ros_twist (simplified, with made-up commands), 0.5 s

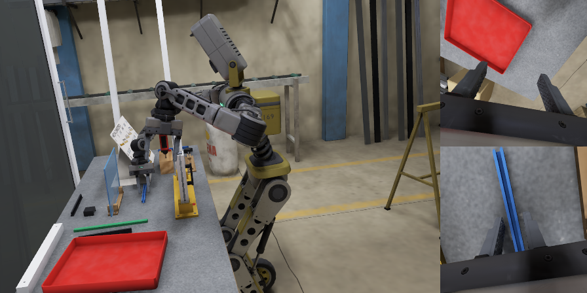R 494 -58 757, -1 34 -94, 100 2 0, 29. L 364 402 1063, 21 14 -97, -96 -16 -23, 78. Base. Camera 282 1525 1436, -9 -95 -31, -99 12 -8

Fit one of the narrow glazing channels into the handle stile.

right_twist: {linear: {x: 0.000, y: 0.000, z: -0.001}, angular: {x: 0.00, y: 0.00, z: 0.00}}
right_gripper: {position: 0.000}
left_twist: {linear: {x: 0.000, y: 0.000, z: 0.000}, angular: {x: 0.00, y: 0.00, z: 0.00}}
left_gripper: {position: 0.078}
cmd_vel: {linear: {x: 0.000, y: 0.000}, angular: {z: 0.000}}
